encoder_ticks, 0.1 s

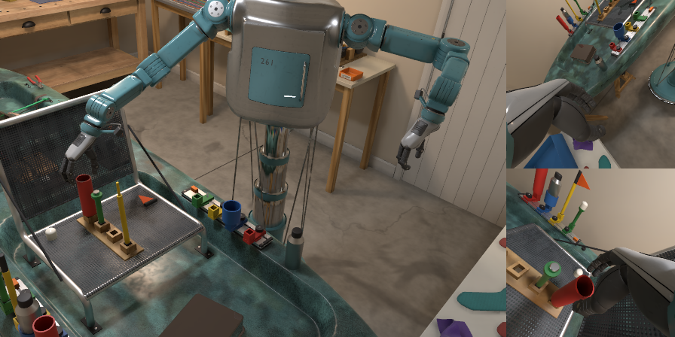R joints 32 41 -16 60 30 -53 27, 541 -526 180, 2 4 -100, 87 -50 0, 64, tips 15 7 124, 23 86 125, 6 86 125. L joints 36 85 -39 102 94 -71 -26, 364 459 336, -24 20 -95, -73 61 31, 40, tips 15 -19 124, 24 -74 125, 6 -74 126. Torso joints 556. Base. Camera 1637 217 1066, -82 -15 -55, -22 97 6
2408,2517,1864,2726,2393,1446,2350,64,15,7,124,23,86,125,6,86,125,2460,3016,1607,3209,3114,1243,1749,40,15,-19,124,24,-74,125,6,-74,126,556,0,0,2048

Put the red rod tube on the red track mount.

2410,2500,1859,2687,2386,1481,2343,64,15,7,124,23,86,125,6,86,125,2460,3017,1607,3209,3114,1244,1749,40,16,-20,124,24,-74,125,6,-73,125,556,0,0,2048
